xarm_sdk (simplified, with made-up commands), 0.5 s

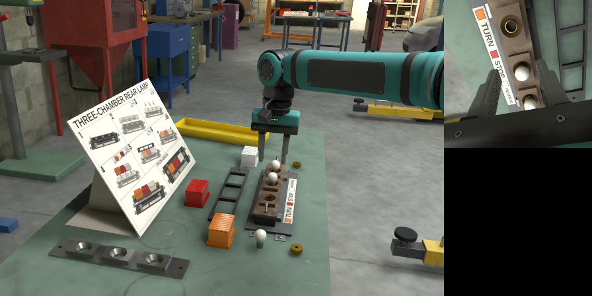R 304 -480 141, 0 1 -100, 92 -40 0, 44. Camera 604 386 546, -18 -90 -39, -98 18 3
arm.set_servo_cartesian([304.1, -480.3, 140.7, 179.9, -0.4, 66.7])
arm.set_gripper_position(343)

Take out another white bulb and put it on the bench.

arm.set_servo_cartesian([288.2, -516.6, 72.0, 180.1, 0.0, 66.7])
